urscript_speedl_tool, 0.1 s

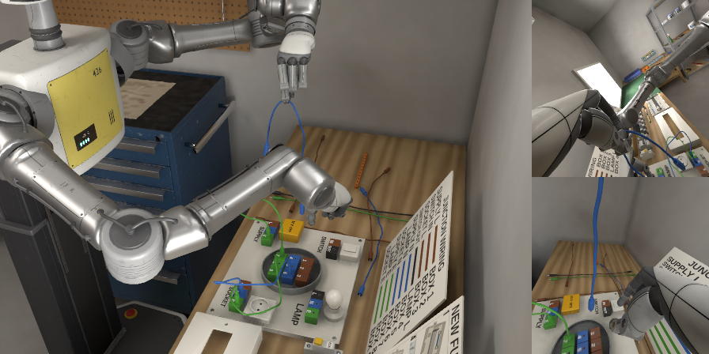R 100 764 969, -21 93 29, 80 0 60, 14, tips 15 29 134, 16 72 135, 7 47 80, -11 43 71. L 31 492 1014, -5 94 -33, 13 34 93, 0, tips 19 -46 123, 19 -58 124, 7 -49 68, -11 -47 60. Base. Camera 966, -2 56 83, 100 3 0

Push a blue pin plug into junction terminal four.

speedl(in_tool([0.000, 0.000, 0.000, 0.00, 0.00, 0.00]), a=5) # right
rq_move(221) # right
set_thumb([0.000, 0.000, 0.000]) # right
set_index([0.000, 0.000, 0.000]) # right
set_middle([0.000, 0.000, 0.000]) # right
set_ring([0.000, 0.000, 0.000]) # right
speedl(in_tool([0.000, 0.000, 0.000, 0.00, 0.00, 0.00]), a=5) # left
rq_move(255) # left
set_thumb([0.000, 0.000, 0.000]) # left
set_index([0.000, 0.000, 0.000]) # left
set_middle([0.000, 0.000, 0.000]) # left
set_ring([0.000, 0.000, 0.000]) # left
set_base([0.000, 0.000, 0.00])
